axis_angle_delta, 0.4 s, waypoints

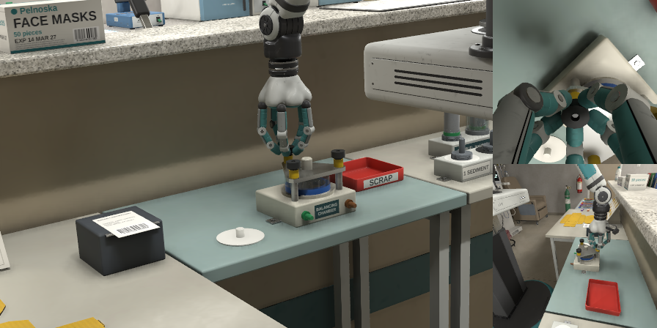R 617 16 125, 0 0 -100, -98 18 0, 22, tips 0 -19 147, 18 -6 147, 11 16 147, -11 14 146, -18 -6 146. Base. Camera -677 972 532, 81 -53 -26, -56 -82 -6

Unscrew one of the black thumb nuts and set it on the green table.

position: -0.1 -0.1 0.0; rotation: -0.02 0.00 -1.00 2.4; gripper: 2.0; thumb: 0.0 -0.1 0.0; index: 0.0 0.0 0.0; little: 0.0 0.0 0.0
base: 0.0 0.0 0.0
